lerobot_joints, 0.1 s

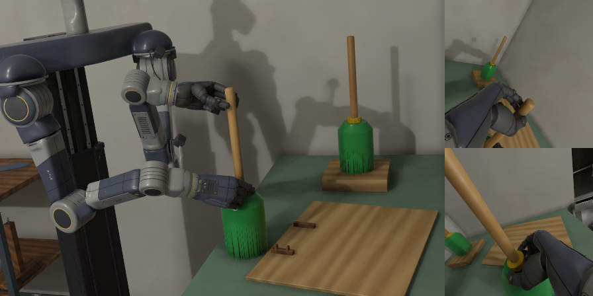R joints -34 16 18 93 45 -61 18, 469 110 969, -19 85 -50, 97 23 2, 30, tips 17 15 124, 15 78 125, 6 44 74, -10 40 66, -21 39 60. L joints -48 35 -2 114 -83 -106 111, 462 113 1192, 94 7 -34, 7 -100 0, 16, tips 15 -32 124, 23 -63 125, 6 -64 125, -10 -40 62, -21 -40 56. Torso joints 620. Base. Camera 1451 -879 1491, -69 67 -28, 71 69 -11
{"right_j1.pos": -33.9, "right_j2.pos": 15.9, "right_j3.pos": 17.7, "right_j4.pos": 92.7, "right_j5.pos": 45.0, "right_j6.pos": -60.9, "right_j7.pos": 17.6, "right_grip.pos": 32, "right_thumb_x.pos": 16.9, "right_thumb_y.pos": 15.4, "right_thumb_z.pos": 124.0, "right_index_x.pos": 15.0, "right_index_y.pos": 77.8, "right_index_z.pos": 125.1, "right_middle_x.pos": 6.2, "right_middle_y.pos": 43.6, "right_middle_z.pos": 74.3, "right_ring_x.pos": -9.7, "right_ring_y.pos": 40.1, "right_ring_z.pos": 66.2, "right_little_x.pos": -21.4, "right_little_y.pos": 39.4, "right_little_z.pos": 59.6, "left_j1.pos": -47.7, "left_j2.pos": 35.1, "left_j3.pos": -2.0, "left_j4.pos": 113.5, "left_j5.pos": -82.7, "left_j6.pos": -105.8, "left_j7.pos": 110.5, "left_grip.pos": 17, "left_thumb_x.pos": 14.9, "left_thumb_y.pos": -31.8, "left_thumb_z.pos": 123.6, "left_index_x.pos": 23.4, "left_index_y.pos": -62.8, "left_index_z.pos": 125.5, "left_middle_x.pos": 6.1, "left_middle_y.pos": -63.6, "left_middle_z.pos": 124.8, "left_ring_x.pos": -9.7, "left_ring_y.pos": -40.3, "left_ring_z.pos": 62.2, "left_little_x.pos": -21.2, "left_little_y.pos": -39.6, "left_little_z.pos": 56.0, "t1.pos": 620.0, "forward.pos": 0.0, "left.pos": 0.0, "turn_left.pos": 0.0}

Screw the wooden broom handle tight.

{"right_j1.pos": -34.0, "right_j2.pos": 15.4, "right_j3.pos": 17.6, "right_j4.pos": 91.1, "right_j5.pos": 44.0, "right_j6.pos": -60.7, "right_j7.pos": 16.9, "right_grip.pos": 35, "right_thumb_x.pos": -0.1, "right_thumb_y.pos": 14.6, "right_thumb_z.pos": 122.2, "right_index_x.pos": 10.9, "right_index_y.pos": 81.7, "right_index_z.pos": 124.8, "right_middle_x.pos": 6.1, "right_middle_y.pos": 43.2, "right_middle_z.pos": 74.3, "right_ring_x.pos": -9.8, "right_ring_y.pos": 39.5, "right_ring_z.pos": 66.2, "right_little_x.pos": -21.3, "right_little_y.pos": 39.4, "right_little_z.pos": 59.7, "left_j1.pos": -44.8, "left_j2.pos": 29.1, "left_j3.pos": 0.1, "left_j4.pos": 125.9, "left_j5.pos": -67.4, "left_j6.pos": -97.3, "left_j7.pos": 101.7, "left_grip.pos": 2, "left_thumb_x.pos": 18.1, "left_thumb_y.pos": -60.2, "left_thumb_z.pos": 111.1, "left_index_x.pos": 21.0, "left_index_y.pos": -45.9, "left_index_z.pos": 119.1, "left_middle_x.pos": 5.4, "left_middle_y.pos": -48.6, "left_middle_z.pos": 118.4, "left_ring_x.pos": -9.7, "left_ring_y.pos": -40.4, "left_ring_z.pos": 59.2, "left_little_x.pos": -20.2, "left_little_y.pos": -40.6, "left_little_z.pos": 54.7, "t1.pos": 619.0, "forward.pos": 0.1, "left.pos": 0.0, "turn_left.pos": 0.0}
